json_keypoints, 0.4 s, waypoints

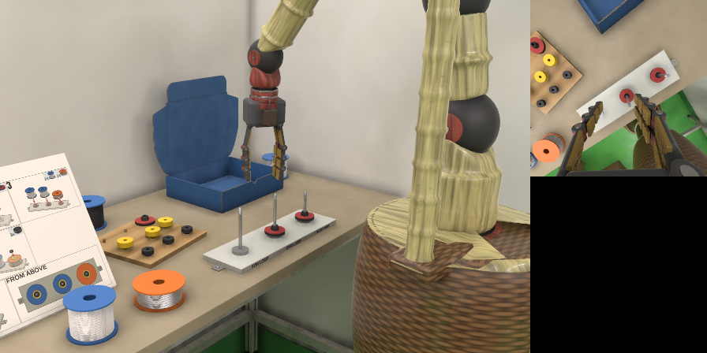R 513 58 179, 3 -1 -100, -38 -93 0, 64. Base. Camera -512 947 596, 72 -63 -30, -66 -76 1
{"arm": {"points": [509.0, 60.0, 298.9, 528.8, 97.4, 179.0, 497.1, 19.4, 179.0]}, "base": [0.0, 0.0, 0.000]}

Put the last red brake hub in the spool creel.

{"arm": {"points": [611.0, 153.9, 260.0, 648.6, 187.0, 143.1, 626.8, 105.7, 143.4]}, "base": [-0.2, 0.2, 0.000]}
